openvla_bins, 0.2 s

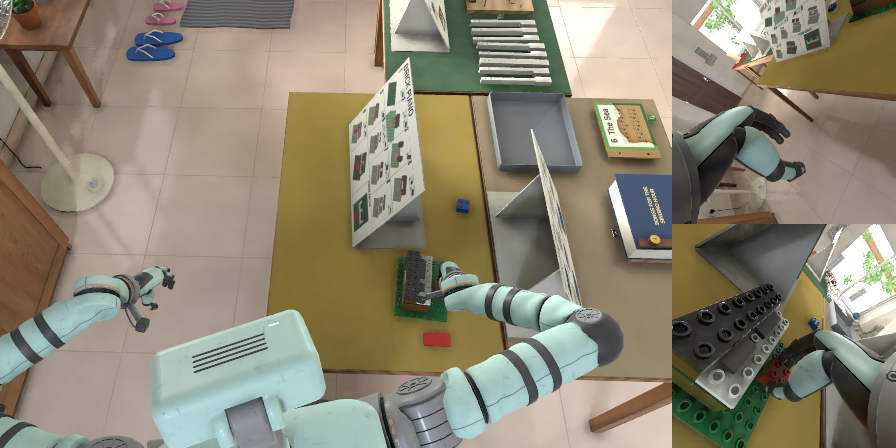R 261 149 1308, 0 51 86, 14 -85 51, 27, tips 13 20 104, 18 59 105, 3 60 105. L -371 151 1140, 0 52 86, -40 79 -47, 39, tips 12 -13 104, 18 -65 105, 3 -65 105. Base. Camera 2014, 0 -52 -86

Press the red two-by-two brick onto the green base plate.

128 128 128 128 128 128 38 128 128 128 128 128 128 128 128 128 128 128 128 128 128 128 124 128 128 128 128 128 128 128 128 128 128 128 128
